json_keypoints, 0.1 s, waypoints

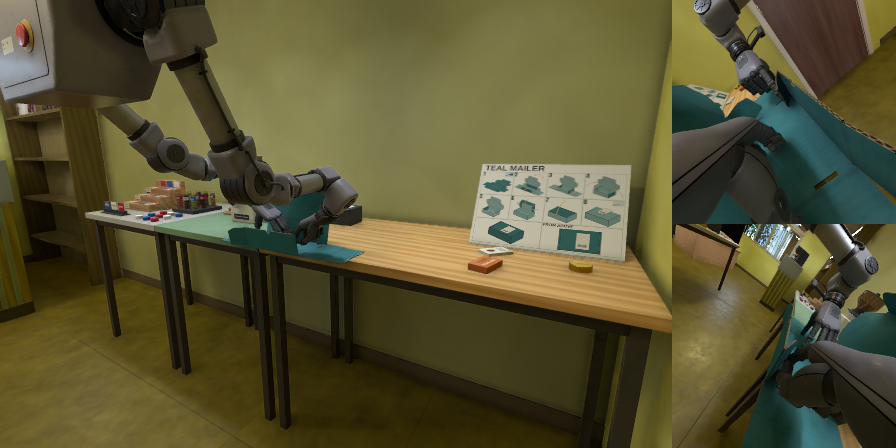R 508 -141 800, 2 12 -99, 15 98 12, 0, tips 33 78 95, 27 111 121, 5 40 64, -11 38 58, -27 37 55. L 566 79 795, 7 -2 -100, 1 100 -2, 96, tips 15 11 122, 26 -106 124, 5 -107 125, -16 -106 122, -40 -102 103. Base. Camera -335 -777 1110, 83 52 -21, 53 -85 -2
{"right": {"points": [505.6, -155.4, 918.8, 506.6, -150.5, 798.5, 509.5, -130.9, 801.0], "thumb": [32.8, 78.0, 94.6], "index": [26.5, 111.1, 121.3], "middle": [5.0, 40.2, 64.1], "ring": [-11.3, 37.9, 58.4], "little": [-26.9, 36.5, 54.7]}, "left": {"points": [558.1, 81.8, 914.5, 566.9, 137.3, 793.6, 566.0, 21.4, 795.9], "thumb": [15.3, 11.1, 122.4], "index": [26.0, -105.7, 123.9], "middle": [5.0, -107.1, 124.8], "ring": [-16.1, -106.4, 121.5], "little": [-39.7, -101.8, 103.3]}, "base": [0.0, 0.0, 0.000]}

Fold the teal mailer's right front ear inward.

{"right": {"points": [506.7, -170.9, 916.0, 508.6, -163.5, 795.9, 512.8, -144.2, 798.8], "thumb": [33.6, 78.6, 95.3], "index": [26.6, 111.4, 120.8], "middle": [5.0, 39.8, 64.4], "ring": [-11.2, 38.0, 58.4], "little": [-26.7, 36.6, 54.7]}, "left": {"points": [551.7, 79.8, 901.8, 558.0, 134.8, 782.3, 558.1, 26.4, 781.6], "thumb": [15.4, 7.6, 123.3], "index": [26.0, -105.6, 123.9], "middle": [5.0, -99.7, 127.9], "ring": [-16.1, -104.8, 121.5], "little": [-39.1, -101.4, 103.4]}, "base": [0.1, -0.3, 0.000]}
